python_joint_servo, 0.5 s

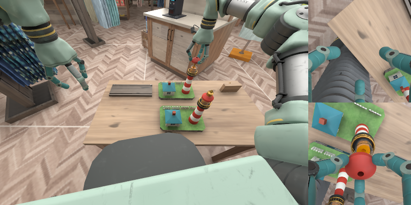R joints 112 37 -109 60 -111 116 -91, 603 -337 1034, -1 0 -100, -28 -96 0, 42, tips 0 -27 146, 25 15 146, -26 15 146. L joints 112 44 -86 107 -117 131 2, 445 221 1078, 0 1 -100, 96 -27 0, 68, tips 0 42 147, 37 -21 147, -37 -21 147. Torso joints 310. Base. Camera 101 -13 1338, 61 -10 -79, -17 -99 0
right.servo_j([1.955, 0.638, -1.894, 1.044, -1.936, 2.032, -1.592])
right.gripper.move(0.042)
right.move_thumb(0.000, -0.027, 0.146)
right.move_index(0.025, 0.015, 0.146)
right.move_middle(-0.026, 0.015, 0.146)
left.servo_j([1.948, 0.773, -1.497, 1.860, -2.048, 2.290, 0.028])
left.gripper.move(0.068)
left.move_thumb(0.000, 0.042, 0.147)
left.move_index(0.037, -0.021, 0.147)
left.move_middle(-0.037, -0.021, 0.147)
torso.move(0.310)
base.move(0.000, 0.000, 0.000)

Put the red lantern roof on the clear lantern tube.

right.servo_j([1.920, 0.627, -1.894, 1.015, -1.938, 2.003, -1.595])
right.gripper.move(0.027)
right.move_thumb(0.000, -0.015, 0.142)
right.move_index(0.010, 0.008, 0.140)
right.move_middle(-0.010, 0.005, 0.140)
left.move_index(0.037, -0.020, 0.147)
left.move_middle(-0.036, -0.021, 0.147)
